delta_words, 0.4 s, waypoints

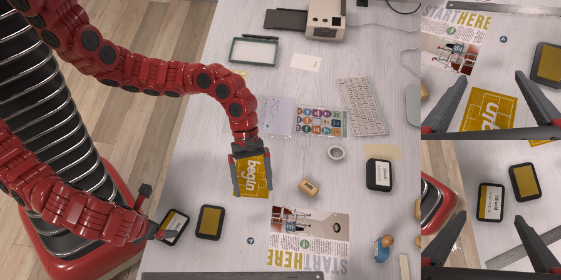R -177 1054 517, 23 88 41, 87 0 -49, 80. L 72 1083 636, 13 78 -61, -98 0 -21, 80. Camera 1150, -3 80 60, 100 4 0

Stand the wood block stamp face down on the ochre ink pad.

R right 0 tipaway 0 open 1 L right 143 down 2 away 41 tipnear 1 ccw 32 tipright 1
